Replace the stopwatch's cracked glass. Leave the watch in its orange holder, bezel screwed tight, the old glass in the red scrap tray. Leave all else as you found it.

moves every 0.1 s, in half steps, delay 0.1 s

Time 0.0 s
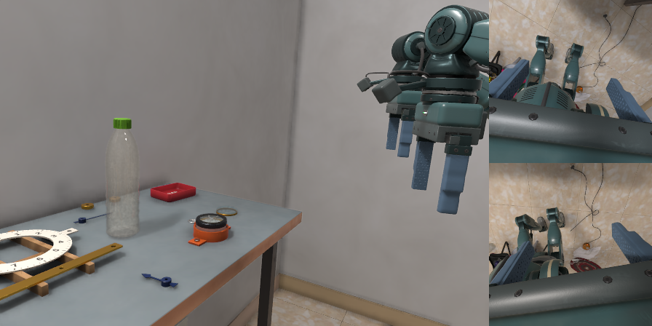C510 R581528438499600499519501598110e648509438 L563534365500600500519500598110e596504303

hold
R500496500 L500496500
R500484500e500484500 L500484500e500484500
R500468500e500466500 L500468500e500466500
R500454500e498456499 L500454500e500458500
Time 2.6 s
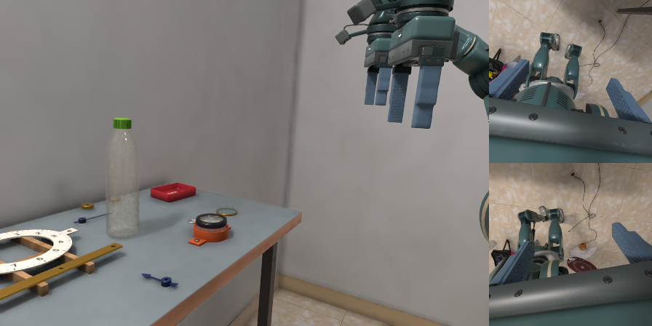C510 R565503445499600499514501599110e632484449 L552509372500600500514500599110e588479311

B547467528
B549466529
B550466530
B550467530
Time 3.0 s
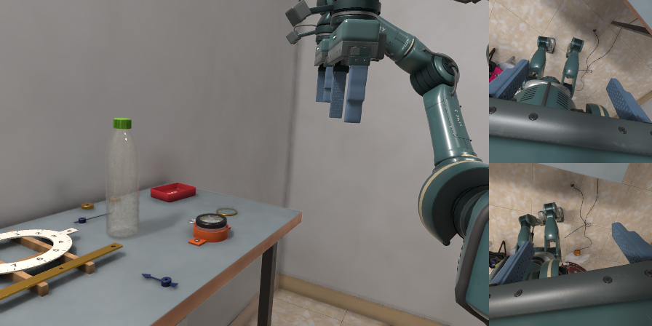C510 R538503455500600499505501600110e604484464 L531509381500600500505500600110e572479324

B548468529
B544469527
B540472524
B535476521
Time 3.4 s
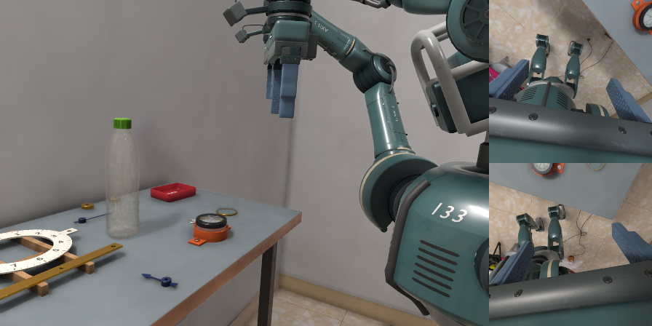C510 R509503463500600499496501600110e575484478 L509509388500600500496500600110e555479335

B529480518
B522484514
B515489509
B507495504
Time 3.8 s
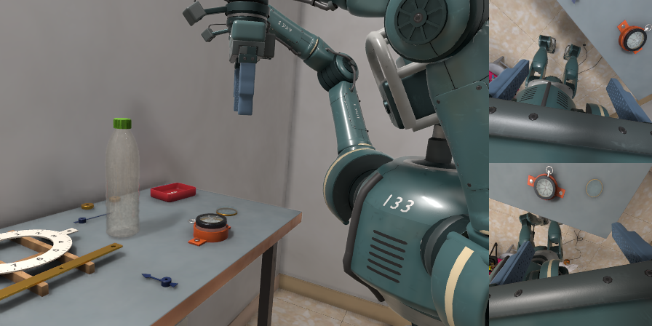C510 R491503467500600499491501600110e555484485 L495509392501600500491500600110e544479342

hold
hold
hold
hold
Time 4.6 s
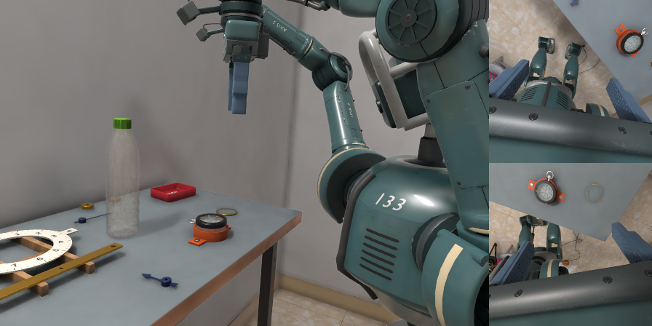C510 R489503467500600499490501599110e553484486 L493509393500600500490500599110e543479343

R494528490503544499500e492514519
R491544484503566499500e487520527
R489556478500582500500e495514522
R491564475499590502500e499512515
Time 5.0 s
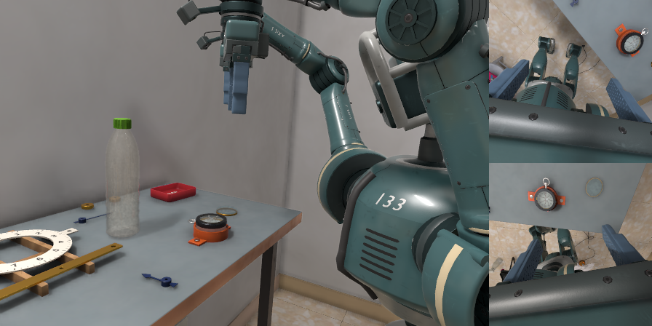C510 R488509465500600500521500598083e551486490 L493509393500600500490500599110e543479343

R490568472499592502500e494514515
R488570473499592502500e485518519
R488570473499592502500e482516516
R488568471499592502500e479516514
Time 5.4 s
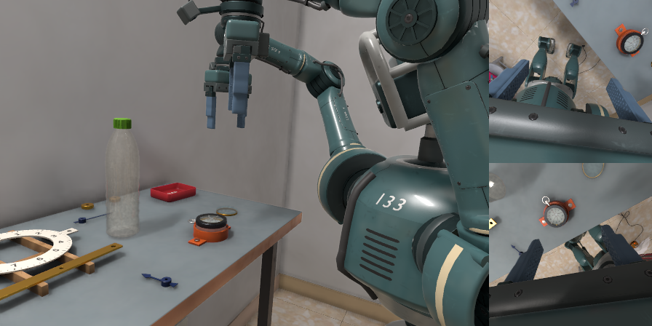C510 R486524459500600500579500562083e550489493 L493509393500600500490500599110e543479343

R488568471500592500500e474518515
R488570471499592502500e469522515
R489570474499592502500e473518508
R489566474499592502500e472516505
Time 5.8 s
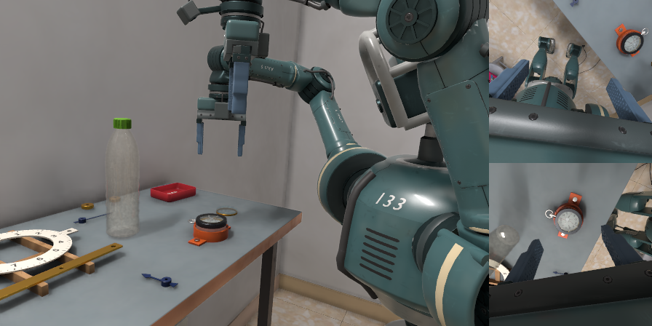C510 R483539453500600500600500497083e544493496 L493509393500600500490500599110e543479343

R489562474499590502500e470514502
R491552479499576502500e475510500
R494540485500556500500e479512500
R498522492500530500500e487510502
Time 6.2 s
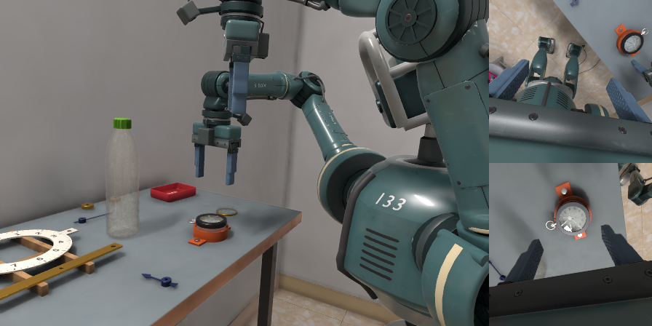C510 R481553447500600500577500437083e538496496 L493509393500600500490500599110e543479343

hold
hold
hold
R500504500500522500500
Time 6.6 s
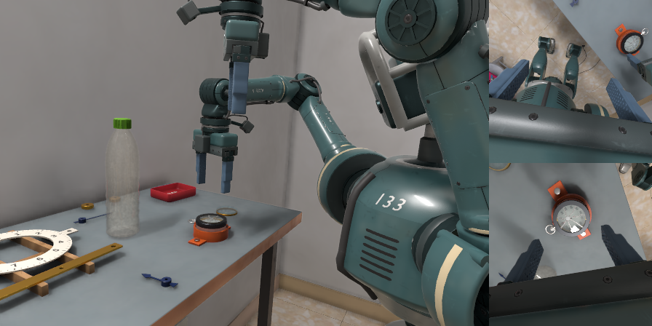C510 R481556446500600500568500427083e536497497 L493509393500600500490500599110e543479343

R500508500500546500500e499500502
R500510500499568502500e499502502
R500512500499586502500e499502502
R501514498500594500500e498500499
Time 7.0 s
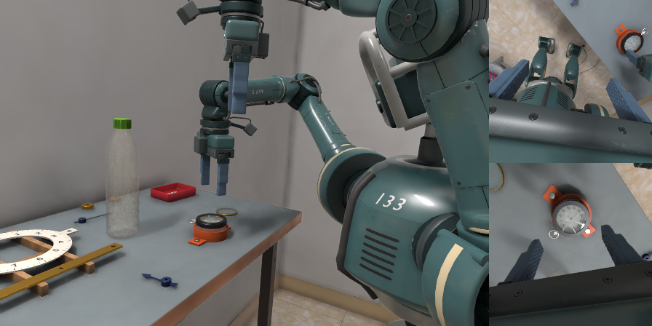C510 R481557446500600500542500409083e536497497 L493509393500600500490500599110e543479343

R499516497500594500500e494506503
R498518499500594500500e498500499
R500518500499594502500e497502501
R501516498499592502500e497502501
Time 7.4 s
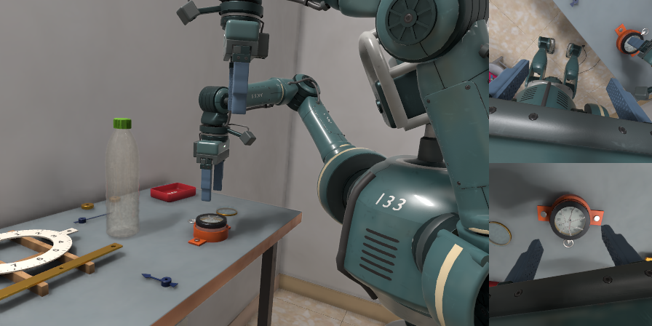C510 R481561446500600500472500404083e535497497 L493509393500600500490500599110e543479343

R500516500500592500500e495504502
R500516500500594500500e496500498
R500518500499594502500e497502501
R501516498499594502500e495506502
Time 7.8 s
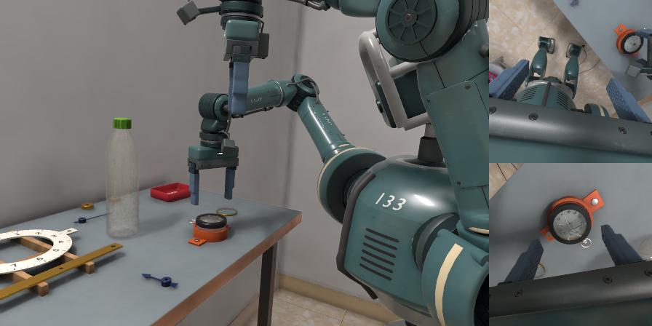C510 R481565446500600500416500446083e535498497 L493509393500600500490500599110e543479343

R501514498500594500500e496504500
R500512500500594500500e501490489
R500512500500592500500e506478481
R500508500500576500500e506478481
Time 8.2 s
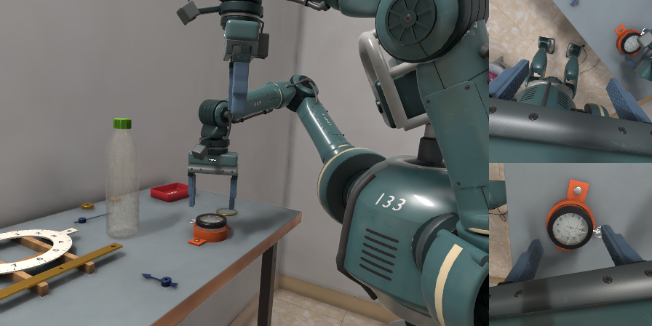C510 R481568446500600500401500514083e534497496 L493509393500600500490500599110e543479343

R500506500500556500500e506484485
R500504500500530500500
hold
hold
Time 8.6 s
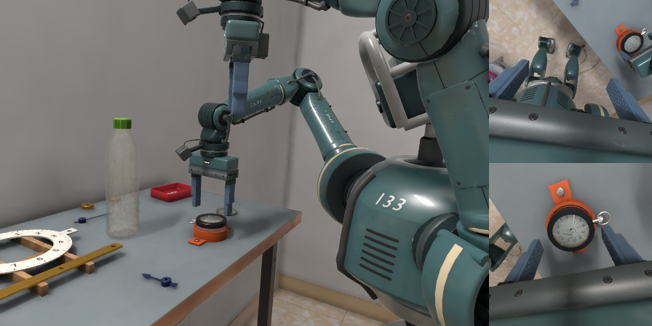C510 R481569445500600500416500555083e535494493 L493509393500600500490500599110e543479343

R502512501
R502524501
R500528500
R500524500
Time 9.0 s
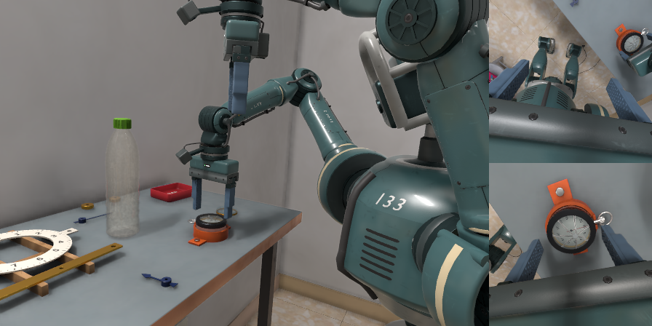C510 R481572446500600500416500555083e535494493 L493509393500600500490500599110e543479343

R500518500
R500512500
R500506500
hold
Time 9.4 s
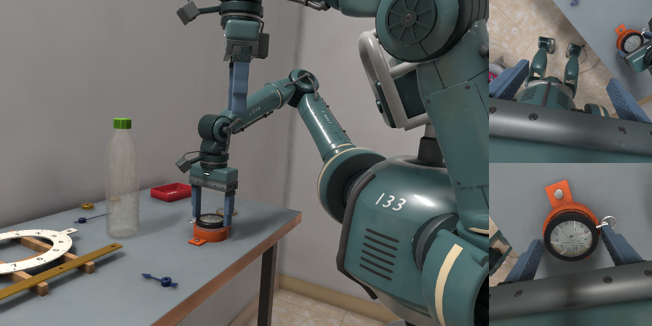C510 R481576446500600500416500555083e533495492 L493509393500600500490500599110e543479343

hold
R500500500500500500460
R500500500500500500460
R500500500500500500460
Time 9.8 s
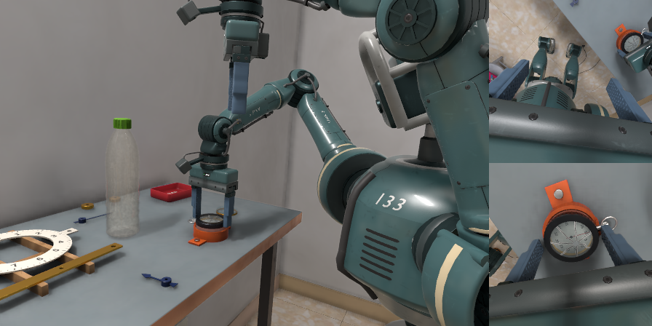C510 R481577446500600500416500555078e533495492 L493509393500600500490500599110e543479343

R500500500500500500490
R500500500500500500490
R500500500500500500490
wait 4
R500500500500476500500
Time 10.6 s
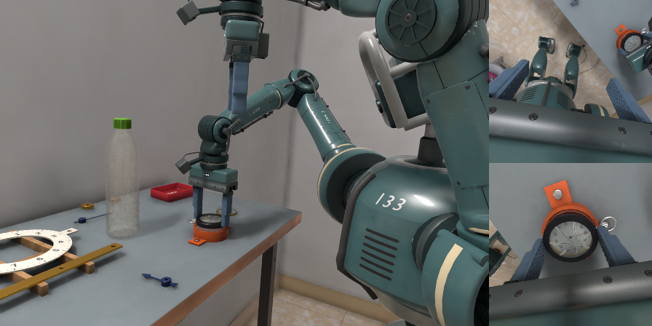C510 R481577446500600500416500555072e533495492 L493509393500600500490500599110e543479343

R500502500500450500500
R500502500500424500500e491528525
R500504500500404500500
R500504500500396500500
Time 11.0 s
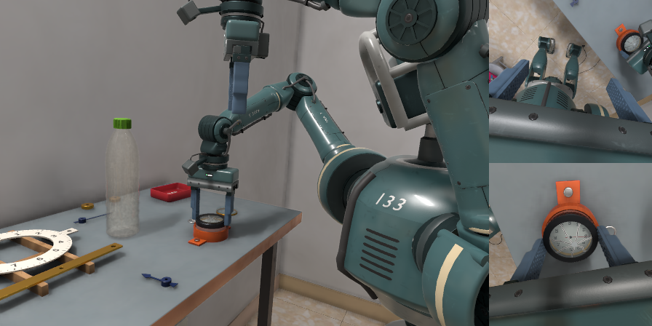C510 R481577446500600500403500523072e532498495 L493509393500600500490500599110e543479343

R500504500501396498500e488532523
R500504500501396498500
R500504500501396498500
R500504500501396498500
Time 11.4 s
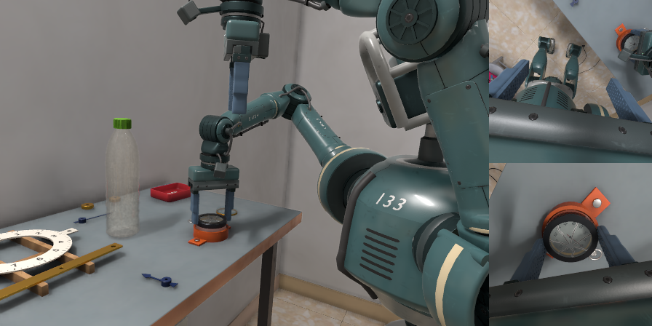C510 R481576446499600500415499447072e530505500 L493509393500600500490500599110e543479343

R498504499502396496500e487526511
R498504499502396496500
R498504499502396496500
R498504499504396497500
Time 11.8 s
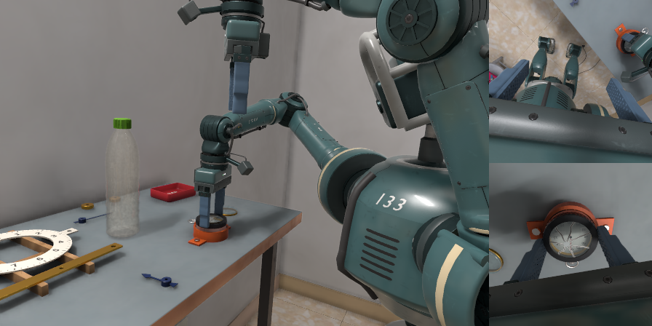C510 R481576446499600499478499402072e529510504 L494509393500600500490500599110e543479343

R498504499503396499500e488518505
R498504499503396499500
R499504497504396500500
R499504497504396500500e490514501
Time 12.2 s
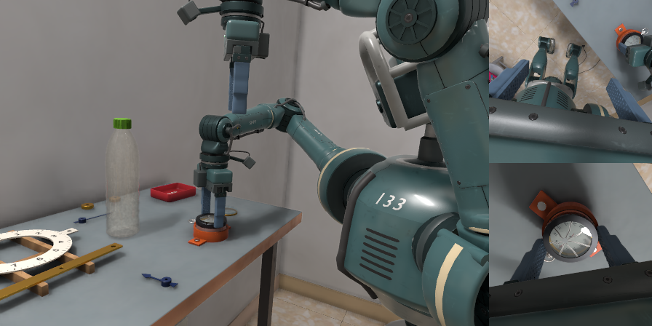C510 R481576446500600499554499416072e527514505 L493509393500600500490500599110e543479343

R499504497504396502500
R499504497502396501500
R499504497502394501500e492514502
R499504497502394501500
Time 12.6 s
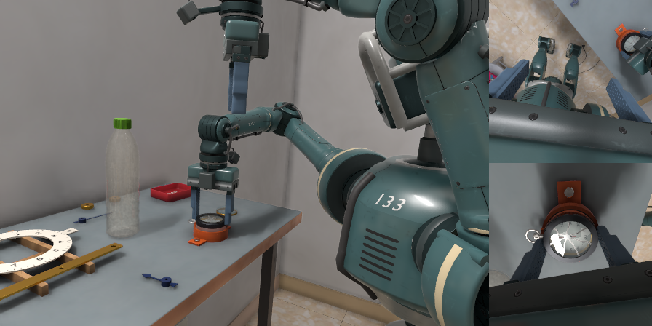C510 R481576446501600500598499480072e526517506 L493509393500600500490500599110e543479343

R500504496499396502500
R500504496500396500500e495514504
R500504496500396500500
R500504496498396499500
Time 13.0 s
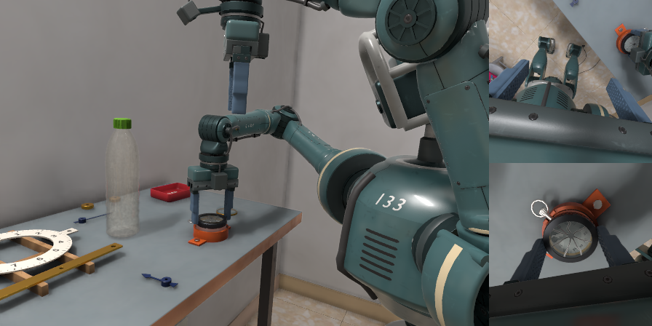C510 R481576446500600501583499556072e525520507 L493509393500600500490500599110e543479343

R500504496498394499500e495514504
R502504496499394497500
R502504496499396497500
R501504498501396498500
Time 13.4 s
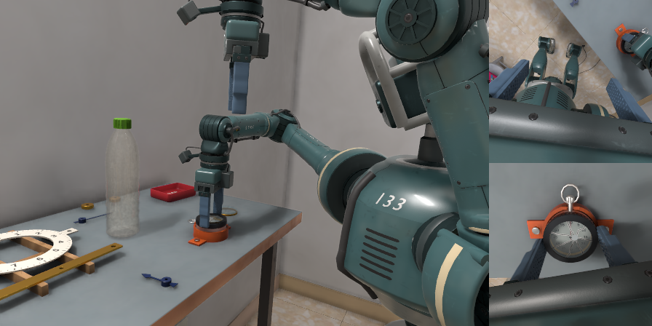C510 R481576446499600500518500598072e524522508 L493509393500600500490500599110e543479343

R501502498501400498500
R501502498501416498500
R501500498501436498500
R501500498501466498500
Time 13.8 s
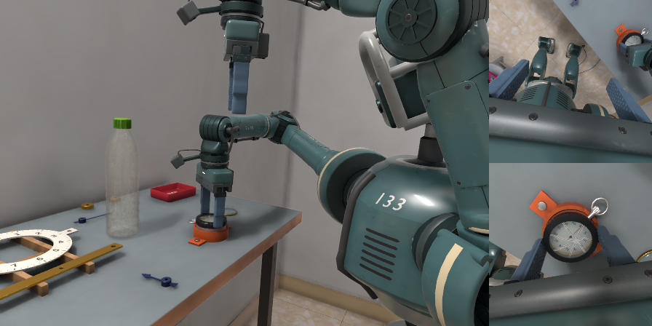C510 R481576446499600499448500585072e524523508 L493509393500600500490500599110e543479343

R501500498503490499500
hold
hold
R501500498500500500510
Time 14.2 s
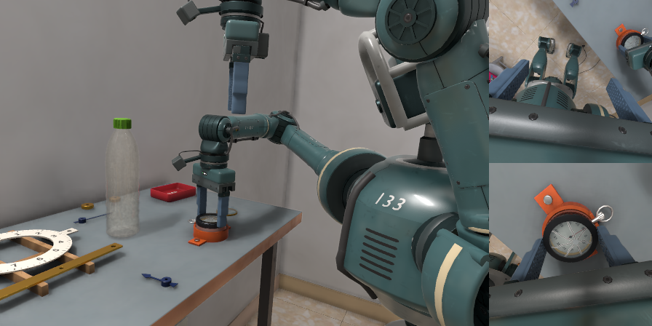C510 R481576446500600500435500576072e524523508 L493509393500600500490500599110e543479343

R501500498500500500507
R500500500
hold
R500500500502514501500
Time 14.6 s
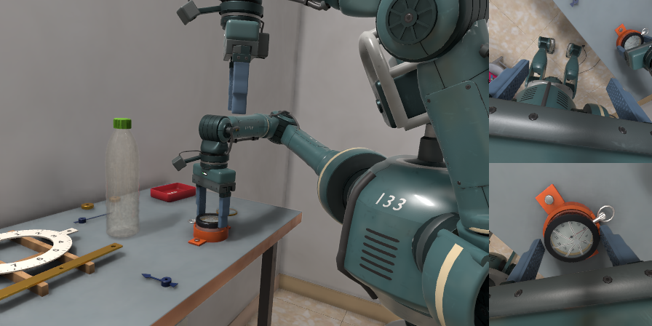C510 R481576446500600499435501576079e524523508 L493509393500600500490500599110e543479343

R500500500502536501500
R500500500500562500500
R500500500500586500500
R500500500499600502500
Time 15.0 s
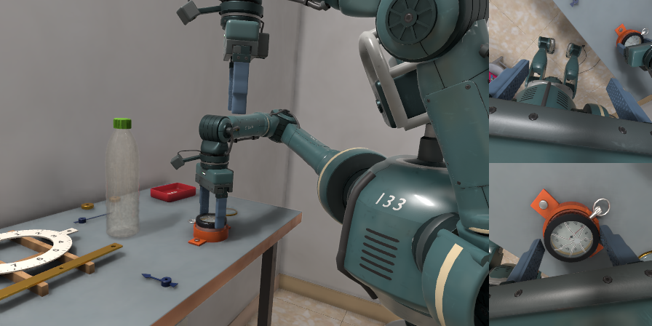C510 R481576446500600500458500591079e524522507 L493509393500600500490500599110e543479343

R500500500499604502500e504494500
R500500500499604502500
R499500502499604502500
R500500500500604500500
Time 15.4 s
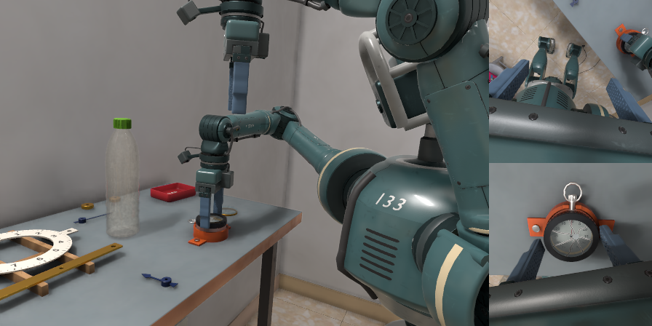C510 R481576446500600500533500594079e525519507 L493509393500600500490500599110e543479343

R500500500500604500500e502490496
R500500500499604502500
R500500500499604502500
R500498500499604502500
